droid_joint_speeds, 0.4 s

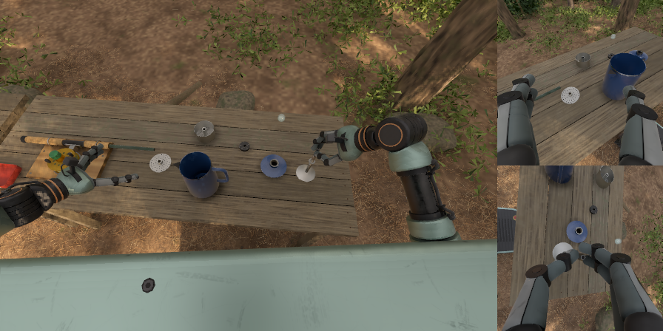R joints -3 28 122 49 -87 16, 458 -224 299, 35 41 -84, 93 -3 38, 2, tips 0 -10 146, 12 6 146, -12 11 147. L joints -41 74 104 -8 16 145, 452 390 270, 72 -48 -50, -61 -79 -12, 126, tips 0 75 145, 12 -74 147, -12 -74 147. Torso joints 919. Base. Camera 116 -2 862, 47 -2 -88, -4 -100 0

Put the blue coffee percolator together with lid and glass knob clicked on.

[0.30, -0.27, 0.22, -0.26, -0.47, 0.38, 1.00, 0.000, 0.000, 0.000, 0.000, 0.000, 0.000, 0.000, 0.000, 0.000, 0.00, 0.00, 0.00, 0.01, 0.00, -0.01, 0.00, 0.000, 0.000, 0.000, 0.000, 0.000, 0.000, 0.000, 0.000, 0.000, 0.000, 0.000, 0.000, 0.000]
